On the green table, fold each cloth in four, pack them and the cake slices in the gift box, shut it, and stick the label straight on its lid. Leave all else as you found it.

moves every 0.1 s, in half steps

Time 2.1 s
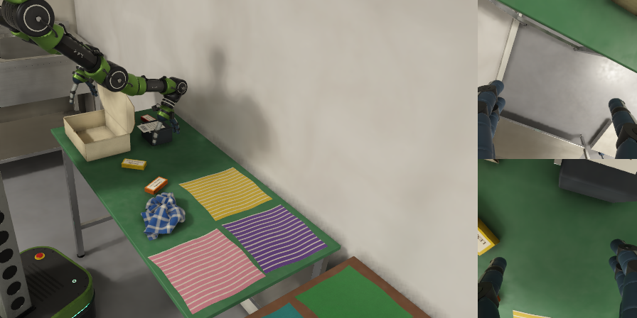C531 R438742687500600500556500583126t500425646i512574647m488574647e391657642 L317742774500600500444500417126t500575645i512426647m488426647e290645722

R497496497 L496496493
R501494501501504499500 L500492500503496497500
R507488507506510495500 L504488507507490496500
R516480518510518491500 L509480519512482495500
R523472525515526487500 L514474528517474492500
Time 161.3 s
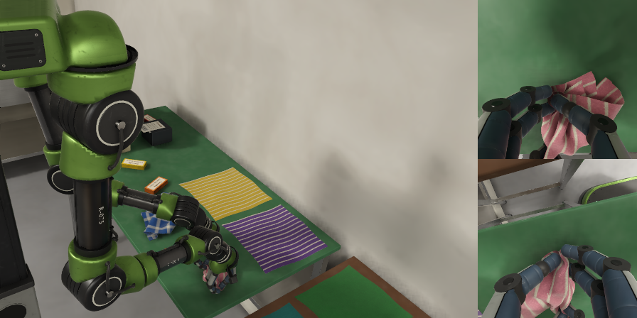C531 R509758483496600506412500452000t500495644i512515644m488508647e440677410 L496758507503600494588500548000t500502644i512484645m488491647e396676506

Rt500477501i500513502m500519498 Lt500522501i500489502m500484499
Rt500479501m500519500 Lt500524501m500483500
Rt500490500m500511500 Lt500514501m500490500
R499498499m500504500
Lm500499500
L500496500
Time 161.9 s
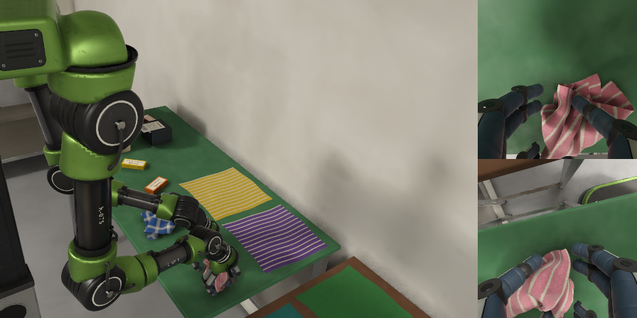C531 R509758483496600506412500452036t500473645i512526646m488526647e440677410 L496758507503600494588500548036t500527646i512475646m488474646e396676506

R499496501
hold
L497498500
R499496499 L497496500
hold
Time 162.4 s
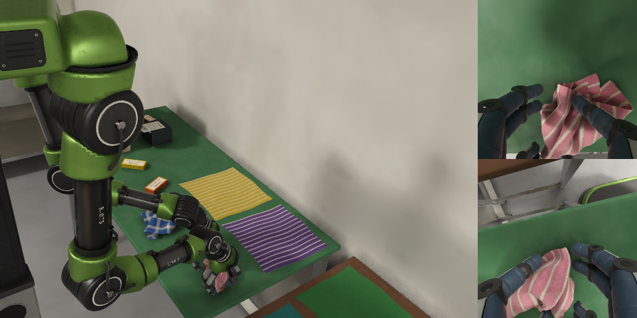C531 R509757483496600506412500452036t500473645i512526646m488526647e440677410 L496757507503600494588500548036t500527646i512475646m488474646e396676506

hold
R497498500
R497496500 L497496500
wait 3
R497498500 L499498499
hold
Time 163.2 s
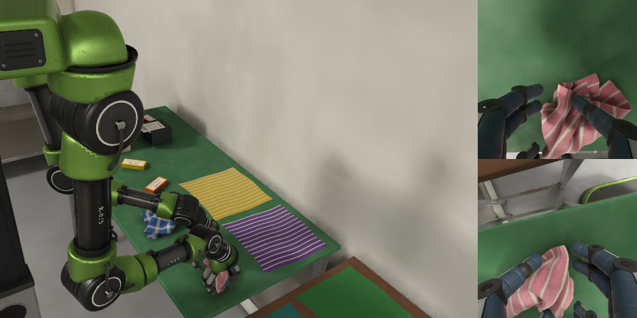C531 R509757483496600506412500452036t500473645i512526646m488526647e439677410 L496757507503600494588500548036t500527646i512475646m488474646e396676506

hold
R499482499 L497482500
R499464499 L496464501
R499438499 L496438504
R497420500 L493420507
R500412503499502499500 L488414514501492501500
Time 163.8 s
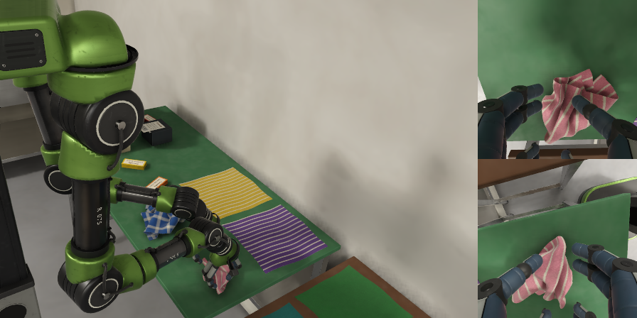C531 R509750483497600506412500452036t500473645i512526646m488526647e438677408 L496750508503600494588500548036t500527646i512474646m488474646e393677506

R501416504496506498500 L482416525503482503500
R505426509494510497500 L474426540503476503500
R509436513493510498500 L466436555504474504500
R512446516494510497500 L459446565504474504500
R512450516494510497500 L456452570506476503500
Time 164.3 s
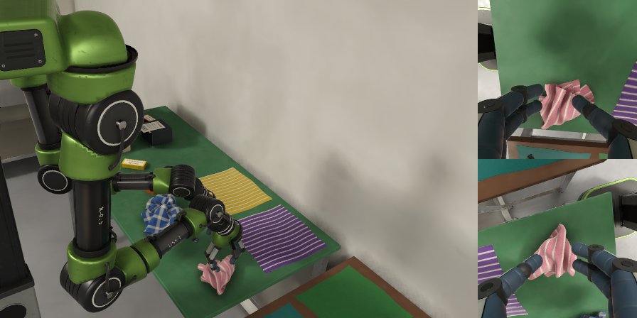C531 R511733485499600503410500457036t500473645i512526646m488526647e440677410 L490733517502600497579500561036t500527646i512474646m488474646e389677507

R512454516494508497500 L454456574506478503500
R512458516496508498500 L456458573506480503500
R511464512496506498500 L462464562503482503500
R508472509 L470474547503486503500
R505482506 L482484527501492501500
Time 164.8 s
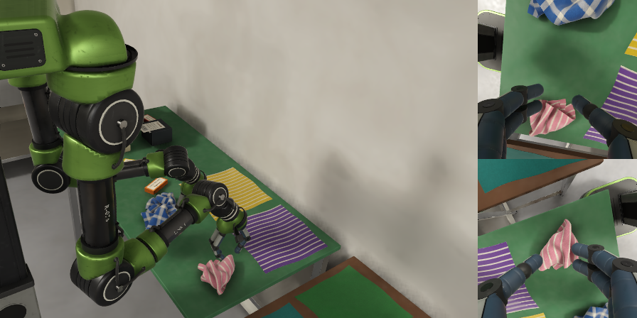C531 R513725488500600500407500462036t500473645i512526646m488526647e443677414 L482725531501600499570500572036t500527646i512474646m488474646e384677507

hold
hold
L497498500
R499500499500502500500
hold
hold
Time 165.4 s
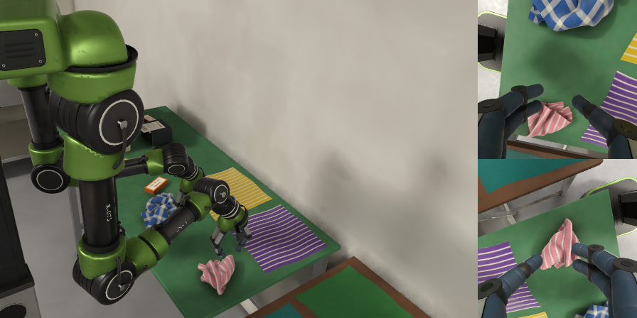C531 R514724489500600500407500463036t500473645i512526646m488526647e444677414 L481724533500600500569500573036t500527646i512474646m488474646e384677507

hold
R499498499 L507508496
R500496494 L517520492500502500500
R502494493 L530536489500504500500
R505494490500502500500 L540548485500506500500
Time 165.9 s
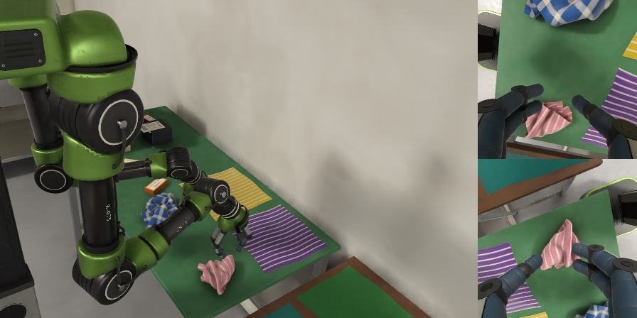C531 R514723488500600500407500463036t500473645i512526646m488526647e444677414 L484728531500600500570500572036t500527646i512474646m488474646e386677508

R505494490 L547554484500506500500
R506494489500502500500 L552556483501506499500
R506494489500502500500 L550556484501506499500
R505492490 L549558482500506500500
R503492489500502500500 L549556482499506499500
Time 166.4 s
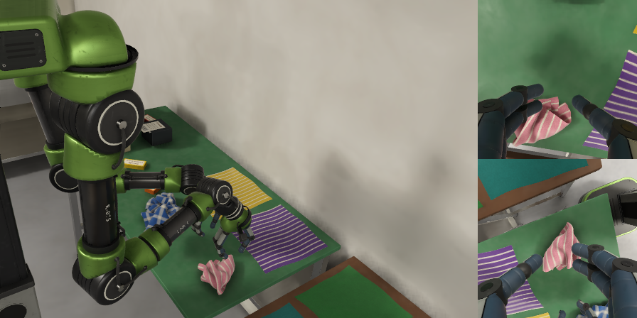C531 R516722486500600500406500465036t500473645i512526646m488526647e444677414 L495740528499600500573501569036t500527646i512474646m488474646e396676508

R503494489 L549556482499506499500
R505496490500502500500 L540548485
R502496493 L532536487501504499500
R502496496500502500500 L517520492
hold
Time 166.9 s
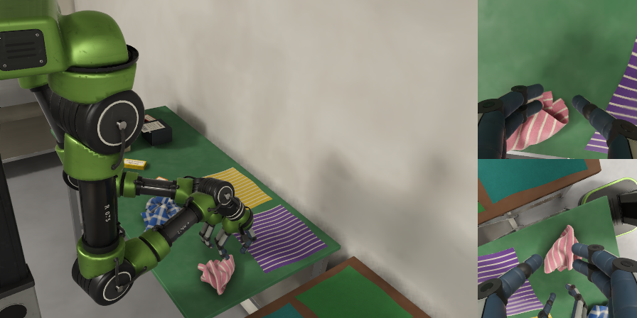C531 R517722484500600500406500466036t500473645i512526646m488526647e443677414 L503749525500600500575500567036t500527646i512474646m488474646e405674508

L500502500
hold
hold
hold
L489498491
L477496481
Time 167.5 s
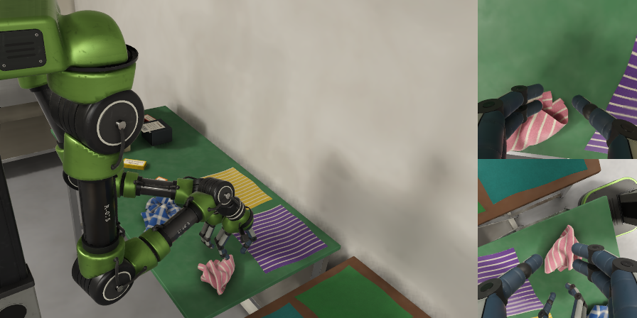C531 R517721484500600500406500466036t500473645i512526646m488526647e444677414 L503749525500600500575500566036t500527646i512474646m488474646e405674508

L462496467
L451494455
L444494448
L444494448
L451494455
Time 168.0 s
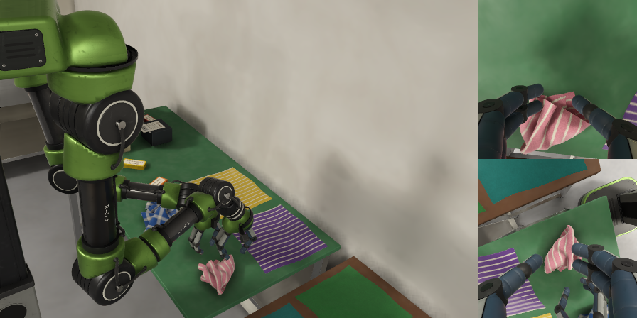C531 R517721484500600500406500466036t500473645i512526646m488526647e443677414 L494748516500600501575499566036t500527646i512474646m488474646e395676507

L462496464
L475498479499500501500
L488498490
hold
hold
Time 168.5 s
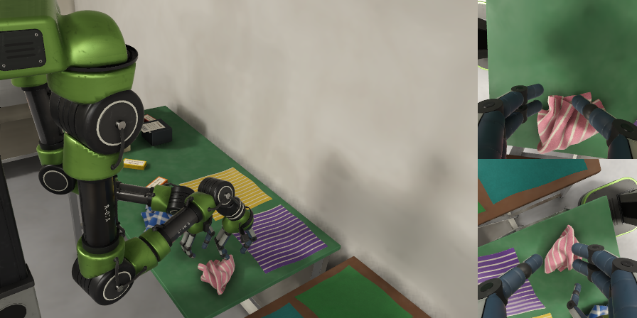C531 R517721484500600500406500466036t500473645i512526646m488526647e444677414 L489748512500600500575500566036t500527646i512474646m488474646e391677506

hold
L500502494t500497499i500501500m500501500
L503506489t500490497i500507499m500507499
L508510479500502500500t500497499i500502500m500502500
L510514475t500490497i500508498m500508498
L511516471500504500500t500503501i500499500m500499500
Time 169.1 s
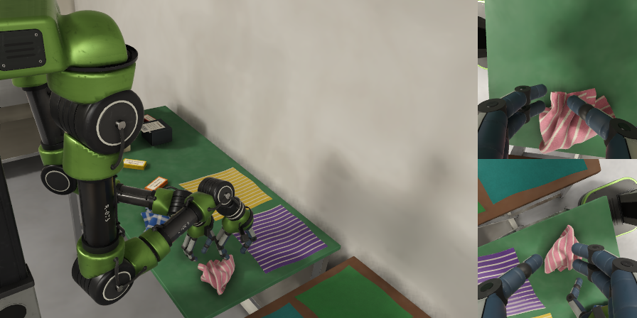C531 R517721484500600500406500466036t500473645i512526646m488526647e444677414 L490750509500600500575500566022t500519643i512480645m488479645e392677506

L511518471499504499500i500499501m500499501
L510522472499506499500t500505502
L508526476
L506530483500504500500
L505532487
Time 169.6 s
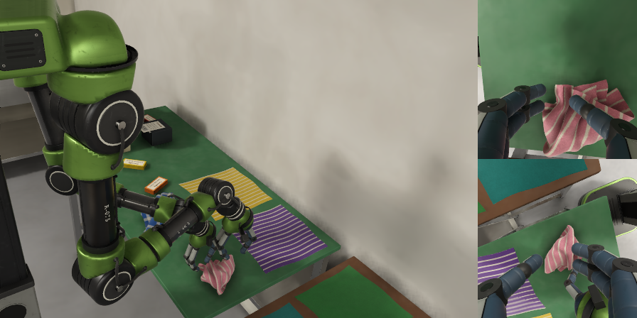C531 R517721484500600500406500466036t500473645i512526646m488526647e444677414 L492755504500600500577500563029t500524645i512477647m488477647e396676505

L502534493
L499534496
L499530499
L499524499
hold
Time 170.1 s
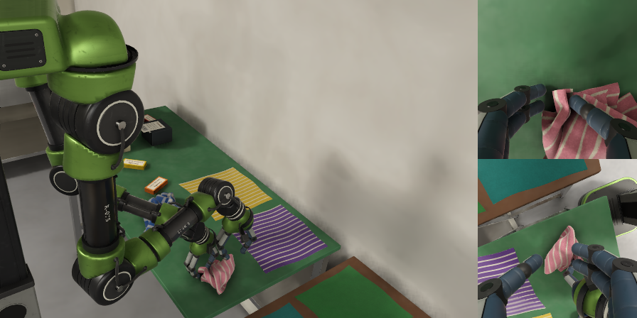C531 R517721484500600500406500466036t500473645i512526646m488526647e444677414 L493762503500600500578501563029t500524645i512477647m488477647e399676504

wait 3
L499500499
L499502499
L499504499
L497504500
L497504500
